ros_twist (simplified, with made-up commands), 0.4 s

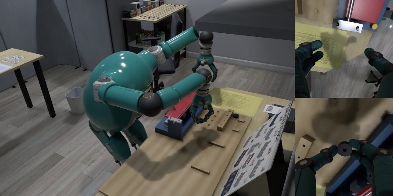R 499 -26 88, 0 -1 -100, -80 -60 0, 19, tips 0 -18 145, 12 17 146, -12 18 146. L 404 232 177, 0 0 -100, -99 -15 0, 79, tips 0 48 146, 12 -47 146, -12 -48 147. Base. Camera 886 -1003 852, -50 70 -52, 84 54 -7

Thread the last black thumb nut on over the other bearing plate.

right_twist: {linear: {x: -0.086, y: -0.076, z: 0.159}, angular: {x: -0.01, y: 0.01, z: 0.35}}
right_gripper: {position: 0.004}
right_thumb: {thumb_x: 0.000, thumb_y: 0.000, thumb_z: 0.000}
right_index: {index_x: 0.000, index_y: 0.000, index_z: 0.000}
right_middle: {middle_x: 0.000, middle_y: 0.000, middle_z: 0.000}
left_twist: {linear: {x: 0.000, y: 0.000, z: 0.000}, angular: {x: 0.00, y: 0.00, z: 0.00}}
left_gripper: {position: 0.079}
left_thumb: {thumb_x: 0.000, thumb_y: 0.000, thumb_z: 0.000}
left_index: {index_x: 0.000, index_y: 0.000, index_z: 0.000}
left_middle: {middle_x: 0.000, middle_y: 0.000, middle_z: 0.000}
cmd_vel: {linear: {x: 0.000, y: 0.000}, angular: {z: 0.000}}
